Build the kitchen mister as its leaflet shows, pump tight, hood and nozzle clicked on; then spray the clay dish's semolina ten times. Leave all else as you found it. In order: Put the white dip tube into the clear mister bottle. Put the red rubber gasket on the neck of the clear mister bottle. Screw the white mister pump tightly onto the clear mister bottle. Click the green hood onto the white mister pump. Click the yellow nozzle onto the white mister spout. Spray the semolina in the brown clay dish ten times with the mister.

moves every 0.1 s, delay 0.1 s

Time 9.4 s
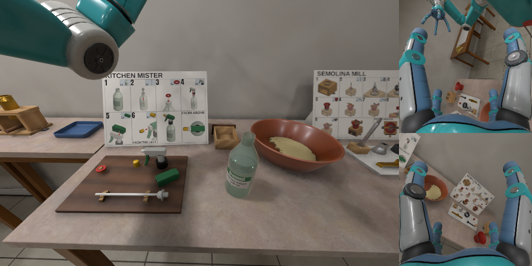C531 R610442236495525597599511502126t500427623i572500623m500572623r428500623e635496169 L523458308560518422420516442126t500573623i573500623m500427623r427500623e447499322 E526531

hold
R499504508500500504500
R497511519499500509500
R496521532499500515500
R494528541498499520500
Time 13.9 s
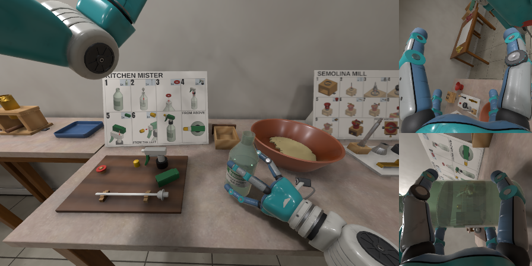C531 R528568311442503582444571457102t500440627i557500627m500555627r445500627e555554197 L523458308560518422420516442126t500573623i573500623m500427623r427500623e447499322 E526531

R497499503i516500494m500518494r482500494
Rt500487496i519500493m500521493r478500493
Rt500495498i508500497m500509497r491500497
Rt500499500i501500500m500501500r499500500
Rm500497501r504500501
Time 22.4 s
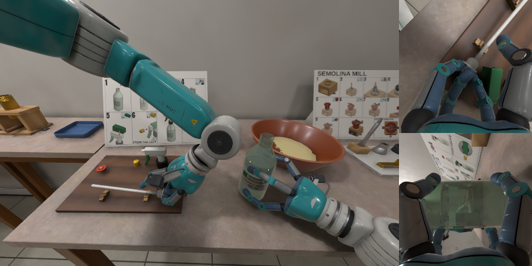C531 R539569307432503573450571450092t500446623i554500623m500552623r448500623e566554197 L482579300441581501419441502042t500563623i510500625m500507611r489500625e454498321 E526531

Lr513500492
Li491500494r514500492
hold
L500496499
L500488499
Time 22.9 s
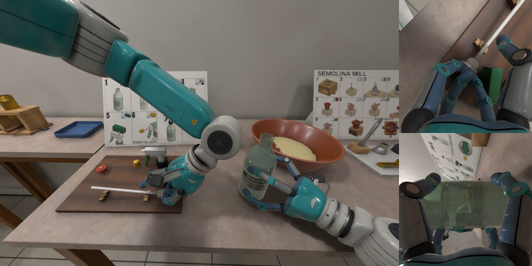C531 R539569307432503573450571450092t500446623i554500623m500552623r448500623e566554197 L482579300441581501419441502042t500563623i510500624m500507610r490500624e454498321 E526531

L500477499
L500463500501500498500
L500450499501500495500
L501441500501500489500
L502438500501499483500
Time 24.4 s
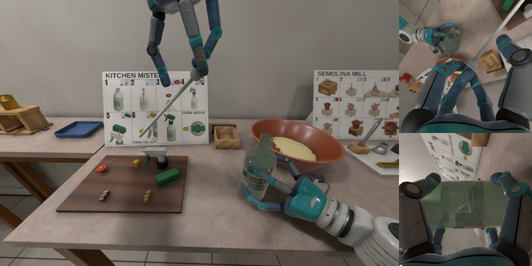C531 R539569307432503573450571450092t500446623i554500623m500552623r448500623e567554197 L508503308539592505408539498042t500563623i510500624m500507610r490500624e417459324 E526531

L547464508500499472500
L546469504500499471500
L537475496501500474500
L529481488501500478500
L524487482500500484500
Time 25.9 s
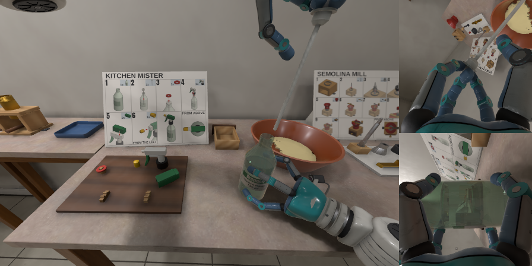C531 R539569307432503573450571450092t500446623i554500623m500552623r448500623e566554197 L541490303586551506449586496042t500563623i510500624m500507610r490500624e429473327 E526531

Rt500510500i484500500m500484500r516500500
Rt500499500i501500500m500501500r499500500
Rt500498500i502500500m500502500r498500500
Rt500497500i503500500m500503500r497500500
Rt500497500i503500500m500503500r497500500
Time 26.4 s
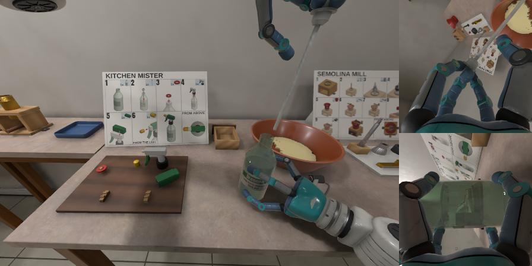C531 R539569307432503573450571450097t500444623i556500623m500554623r446500623e566554197 L541490304586551506449586497042t500563623i510500624m500507610r490500624e429473327 E526531

Rt500495500i506500500m500506500r494500500
Rm500506500
Rt500499500i503500500m500503500
Ri499500500r499500500
Ri498500500r501500500
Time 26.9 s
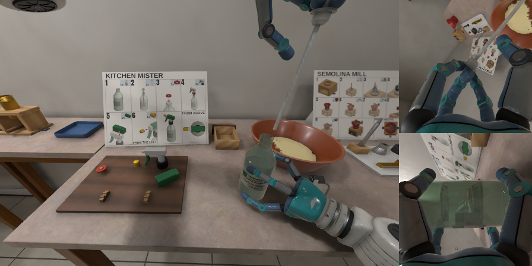C531 R539569307432503573450570450107t500440623i561500623m500560623r440500623e566554197 L541490304586551506449586496042t500563623i510500624m500507610r490500624e429473327 E526531

Ri498500500r501500500
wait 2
R499498500
R496498503
R493498507
R492498509
R493497508
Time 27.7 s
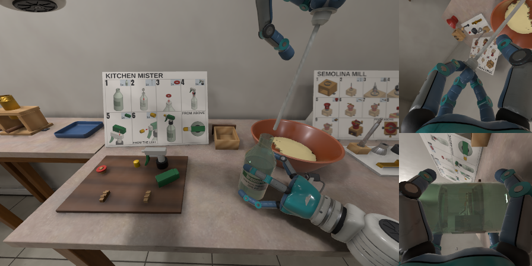C531 R537569309432503573450570450107t500440623i560500623m500560623r440500623e565553200 L541490304586551506449586496042t500563623i510500624m500507610r490500624e429473327 E526531

R496498504
R498498501
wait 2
Rt500504500i495500500m500496500r504500500
Ri494500500m500495500r505500500
Rt500504500m500495500r505500500
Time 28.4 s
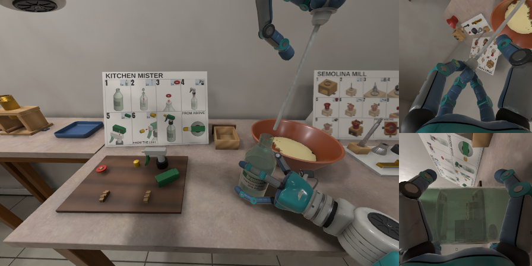C531 R536569311432503573450571450102t500442623i557500623m500558623r443500623e565553201 L541490304586551506449586496042t500563623i510500624m500507610r490500624e429473327 E526531

Rt500503500i494500500m500495500r505500500
Ri494500500m500495500r505500500
Rt500502500i494500500m500495500r505500500
Rt500503500i494500500m500495500r505500500
Rt500504500i494500500m500495500r501500500
Rt500506500i489500500m500490500r511500500
Rt500521498i468500494m500468494r533500494
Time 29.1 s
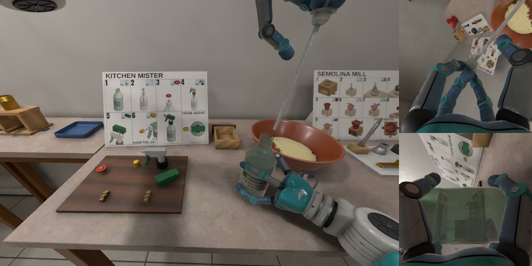C531 R536569311432503573450571450090t500447623i549500623m500550623r449500623e565553201 L541490304586551506449586496042t500563623i510500624m500507610r490500624e429473327 E526531

Rt500535493i452500482m500451483r551500483
Rt500538490i448500477m500449479r551500479
Rm500454482r546500482
Rt500534492
Rm500455482r546500481
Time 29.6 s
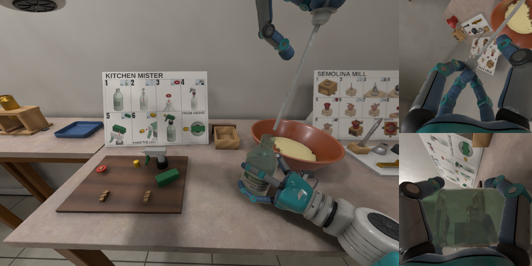C531 R536569311432503573450570450078t500452622i544500622m500543622r457500622e565553201 L541490304586551506449586496042t500563623i510500624m500507610r490500624e429473327 E526531

hold
hold
L497502503501500497500
L495505507502500495500
L493505508502500494500
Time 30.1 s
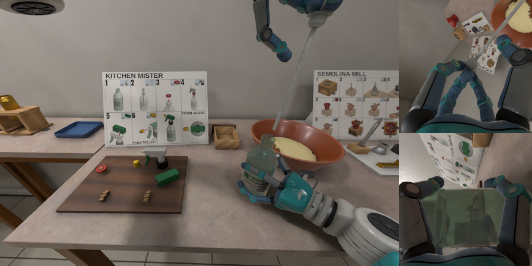C531 R536569311432503573450570450078t500452622i544500622m500543622r457500622e565553201 L540491305587548507452588498042t500563623i510500624m500507610r490500624e426476327 E526531

L494505507501500495500
Ri452499479m501455482r546499482 L497511504501500497500
L499517501
Ri452499479m501455482r546499482 L500524499
Ri452499479m501455482r546499482 L501529500
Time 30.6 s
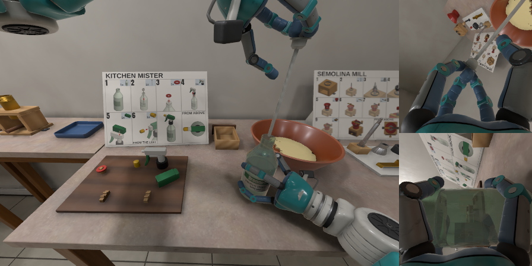C531 R536569311432503573450570450078t500452622i544500622m500543622r457500622e565553201 L539499307590544507456590499042t500563623i510500624m500507610r490500624e422484325 E526531

Ri452499479m501455482r546499482 L501536500
Ri452499479m501455482r546499482 L501541500
Ri452499479m501455482r546499482 L501543499500500501500
Ri452499479m502455482r546498482 L501542500500500503500
Rt500538489i448500474m500450475r551500475 L500536500499499506500
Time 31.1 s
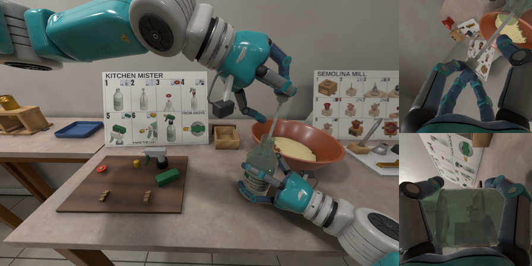C531 R536569311432503573450570450078t500452622i544500622m500543622r457500622e565553201 L540521307589545507455589499042t500563623i510500624m500507610r490500624e422499322 E526531

Rt500540487 L500529500499499508500
L501521499499500507500
L501514499500500505500
L500506499500500503500
L500501500500500502500
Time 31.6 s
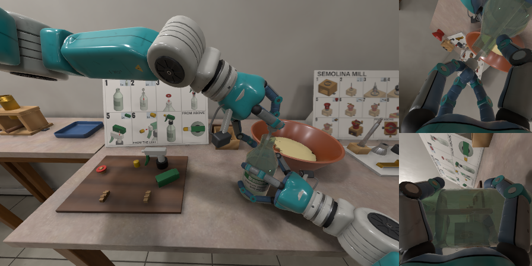C531 R536569311432503573450570450077t500453621i543500622m500543622r457500622e565553201 L540533307584554507446584498042t500563623i510500624m500507610r490500624e425501321 E526531

hold
hold
hold
L497500497
L496503495
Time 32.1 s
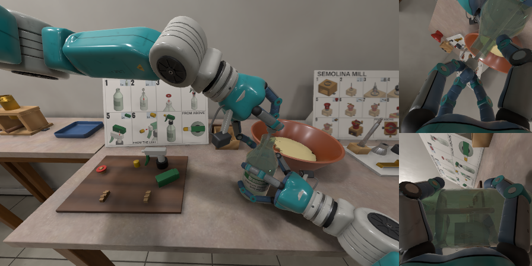C531 R535569311432503573450570450077t500453621i543500622m500543622r457500622e565553201 L540533307583555507445583498042t500563623i510500624m500507610r490500624e425501322 E526531

L496505496
L498506497
L499506498
L500506499
L500504500
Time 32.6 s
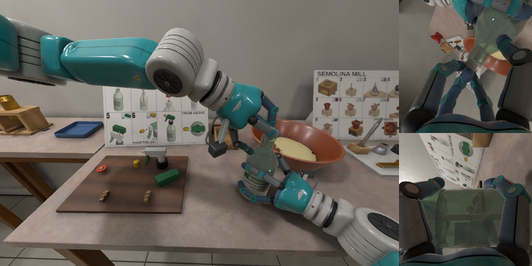C531 R536569311432503573450570450077t500453621i543500622m500543622r457500622e565553201 L539537306583555507445583498042t500563623i510500624m500507610r490500624e424504320 E526531

hold
hold
hold
Lt500497500i509500500m500506492r491500500
Lm500507491
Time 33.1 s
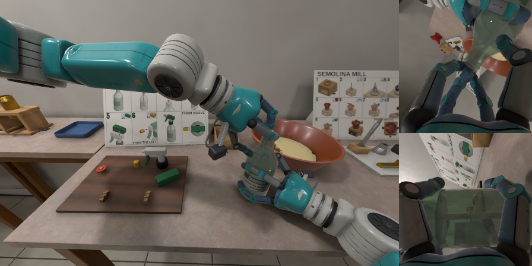C531 R536569311432503573450570450077t500453621i543500622m500543622r457500622e565553201 L539538306583555507445583498041t500562623i511500624m500508609r490500624e424505320 E526531

Lm500507490r491500500
Li509500499m500502497r491500499
Li511500501m500498502r489500501
Li509500501r491500501
Li506500501
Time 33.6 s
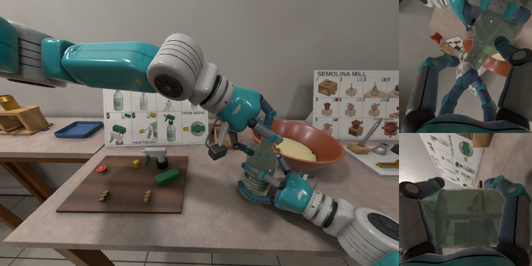C531 R536569311432503573450570450077t500453621i543500622m500543622r457500622e565553201 L539538306583555507445583498034t500560623i525500624m500512603r475500624e424505320 E526531

Lm500499502r498500501
hold
hold
L500491499
L498483499
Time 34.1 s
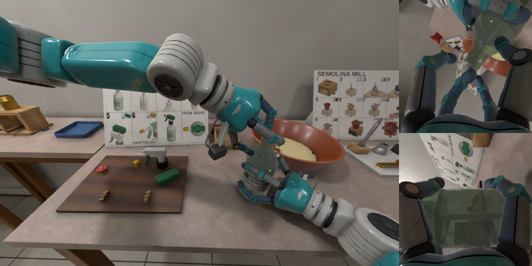C531 R536569311432503573450570450077t500453621i543500622m500543622r457500622e565553201 L539538306583555507445583497036t500560623i527500624m500511605r473500625e424505320 E526531

L491476501500500501500r500500499
L483474505500499505500r499500499
L475485518500496514500i501500499
L468499530501493523500
L460508532501488530500r499500499
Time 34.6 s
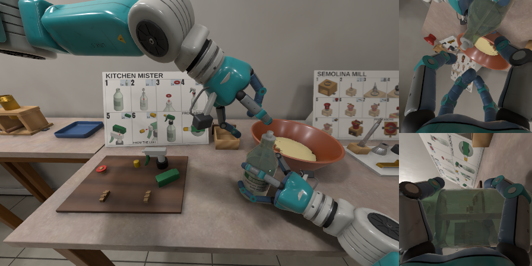C531 R536569311432503573450570450077t500453621i543500622m500543622r457500622e565553201 L528530314570570512430571495035t500560623i527500623m500511605r473500624e420487324 E526531

L454510529502485534500
L449511524502484531500
L446512519502484525500
L442513514501485516500
L442511509499487508500
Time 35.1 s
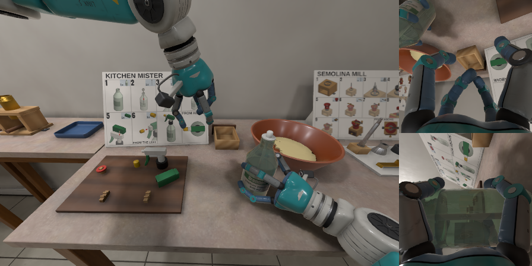C531 R535569311432503573450570450077t500453621i543500622m500543622r457500622e565553201 L499537327524593528409532473035t500560623i528500623m500511605r472500623e415475325 E526531

L440511503498489504500
L440511499497490502500
L440511496496490501500
L441511494495491499500
L442512491494492499500
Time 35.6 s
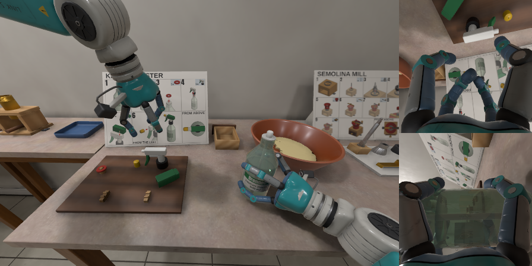C531 R536569311432503573450570450077t500453621i543500622m500543622r457500622e565553201 L467544327516595525415527454035t500560623i528500623m500511605r472500623e389471312 E526531

L442513489495492500500
L442514487496491502500
L443515485497491504500
L447518485498491506500
L453521487499492507500
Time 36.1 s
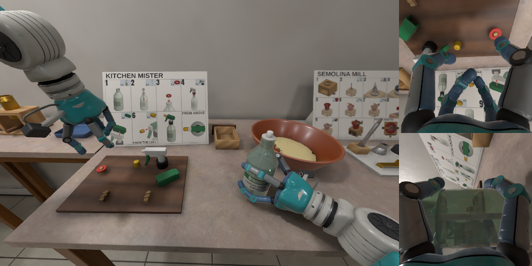C531 R536569311432503573450571450077t500453621i543500622m500543622r457500622e565553201 L436553320508598520423519439035t500560623i528500623m500511605r472500623e372462294 E526531

L467522492500493507500
L482520497500494506500
L494512500
hold
hold
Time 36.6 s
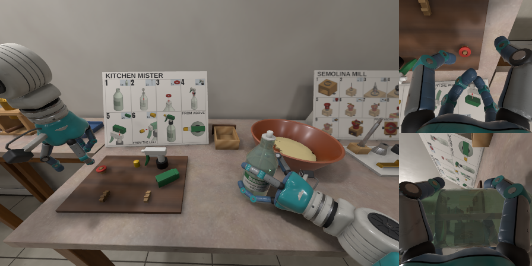C531 R536569311432503573450570450077t500453621i543500622m500543622r457500622e565553201 L426562318499598521427513433035t500560623i528500623m500511605r472500623e371464293 E526531

hold
hold
hold
L500498500
hold
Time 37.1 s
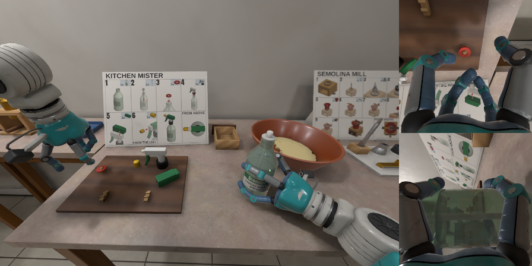C531 R536569311432503573450570450077t500453621i543500622m500543622r457500622e565553201 L427562318499598521427513433035t500560623i528500623m500511605r472500623e371464293 E526531

hold
L500507505495500500500t500485500m500466517
L500517511489500499500t500482500m500461518e508510513
L501527511486500499500t500483499e511515518
L501531508487500499500t500489500
L500527504492500499500t500488500
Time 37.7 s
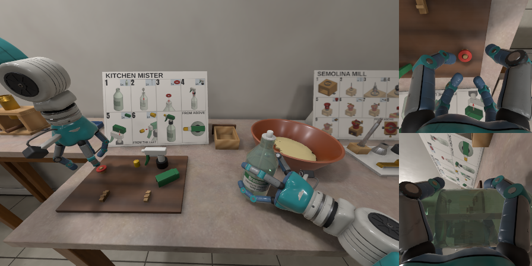C531 R536568311432503573450570450077t500453621i543500622m500543622r457500622e565553201 L427571321499600505427503432052t500542623i528500623m500477622r472500623e376470300 E526531

L499519501t500488500
L500509499t500496500i498500500m500501500r502500500
Lt500492497i486500495m500514495r514500495
Lt500496500i500500499m500500501r500500501
Lt500491497i490500496m500509496r510500496
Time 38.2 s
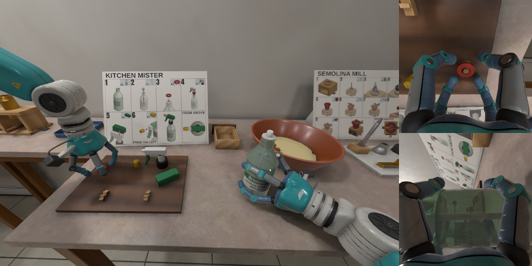C531 R536568311432503573450570450077t500453621i543500622m500543622r457500622e565553201 L427578322500600500427500432038t500530622i522500622m500478621r478500621e377474302 E526531

L499498500t500500501i501500502m500498502r499500502
Lt500493501m500502501r503500501
L500499500t500492502i500500503
Lt500491501i498500501m500502501r503500501
Li496500500m500503500r504500500
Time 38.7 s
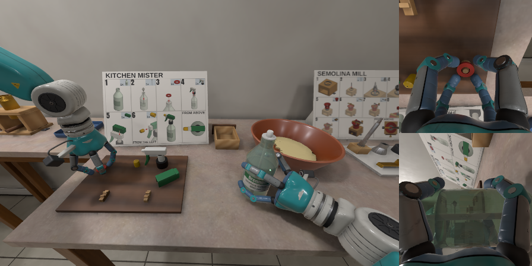C531 R536568311432503573450570450077t500453621i543500622m500543622r457500622e565553201 L427578322500600500427500432028t500520623i521500623m500479623r480500623e377474302 E526531

Lt500498499i497500499r503500499
Lt500494497i491500496m500508497r509500496
Lt500490494i486500493m500514493r514500493
Lt500489494i484500492m500515492r515500492
Li485500493m500514493
